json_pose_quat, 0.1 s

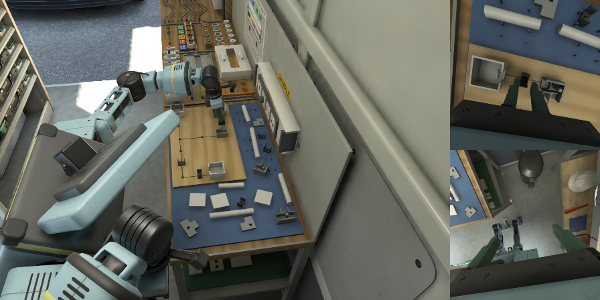R 330 -278 339, 0 0 -100, 0 -100 0, 110. L 552 546 66, 19 1 -98, 2 -100 0, 23. Base. Camera 417 -559 1009, 10 69 -72, 99 -13 1
{"right": {"position": [0.330, -0.278, 0.339], "rotation": [0.000, -1.000, 0.000, 0.000], "gripper": 0.110}, "left": {"position": [0.552, 0.546, 0.066], "rotation": [0.002, -0.995, -0.012, -0.095], "gripper": 0.023}, "base": [0.000, 0.000, 0.000]}

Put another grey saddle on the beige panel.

{"right": {"position": [0.331, -0.278, 0.339]}, "left": {"position": [0.566, 0.535, 0.105], "rotation": [-0.004, -0.993, 0.005, -0.121], "gripper": 0.027}}
